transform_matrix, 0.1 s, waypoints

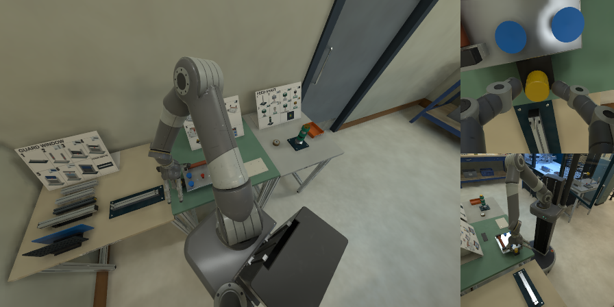R 495 25 82, 0 0 -100, -78 62 0, 37, tips 0 -31 175, 30 124 158, 0 29 178, -30 125 157. Base. Head -45 53. Camera -8 104 885, 42 -43 -80, -71 -70 0
matrix: -0.624 -0.781 0.000 0.495 -0.781 0.624 -0.002 0.025 0.001 -0.001 -1.000 0.082; gripper: 0.037; thumb: 0.000 -0.031 0.175; index: 0.030 0.124 0.158; middle: 0.000 0.029 0.178; ring: -0.030 0.125 0.157
base: 0.000 0.000 0.000
head: -0.792 0.925

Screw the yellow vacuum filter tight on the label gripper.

matrix: -0.284 -0.959 0.000 0.495 -0.959 0.284 -0.001 0.024 0.001 0.000 -1.000 0.082; gripper: 0.028; thumb: 0.000 -0.028 0.176; index: 0.030 0.125 0.157; middle: 0.000 0.024 0.178
base: 0.000 0.000 -0.001
head: -0.786 0.925
